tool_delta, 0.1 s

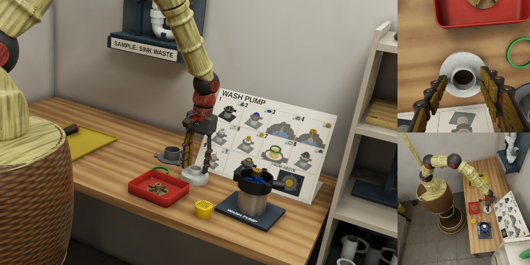R 57 608 1296, -1 100 0, -85 0 53, 58. Base. Camera 666, 4 36 93, 99 -11 0

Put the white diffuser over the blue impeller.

R500500500500500500482 B500500500
